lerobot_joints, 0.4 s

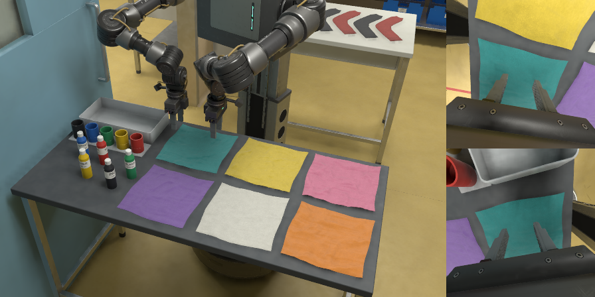R joints 80 12 -116 120 -69 -22 90, 345 -109 102, 0 1 -100, -96 -28 0, 51. L joints 80 -3 -118 120 -70 -22 138, 297 45 102, 0 0 -100, 96 29 0, 50. Torso joints 881. Base. Camera 1478 931 1142, -64 -47 -61, -59 80 1
{"right_j1.pos": 80.1, "right_j2.pos": 11.8, "right_j3.pos": -116.3, "right_j4.pos": 120.4, "right_j5.pos": -69.4, "right_j6.pos": -22.5, "right_j7.pos": 90.2, "right_grip.pos": 46, "left_j1.pos": 80.0, "left_j2.pos": -2.6, "left_j3.pos": -118.4, "left_j4.pos": 120.2, "left_j5.pos": -70.1, "left_j6.pos": -22.3, "left_j7.pos": 137.9, "left_grip.pos": 45, "t1.pos": 880.8, "forward.pos": 0.0, "left.pos": 0.0, "turn_left.pos": 0.0}

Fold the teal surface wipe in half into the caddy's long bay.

{"right_j1.pos": 81.0, "right_j2.pos": 11.8, "right_j3.pos": -115.9, "right_j4.pos": 121.4, "right_j5.pos": -69.9, "right_j6.pos": -21.9, "right_j7.pos": 91.1, "right_grip.pos": 46, "left_j1.pos": 80.7, "left_j2.pos": -2.6, "left_j3.pos": -117.8, "left_j4.pos": 121.2, "left_j5.pos": -70.6, "left_j6.pos": -21.8, "left_j7.pos": 138.9, "left_grip.pos": 45, "t1.pos": 864.4, "forward.pos": 0.0, "left.pos": 0.0, "turn_left.pos": 0.0}
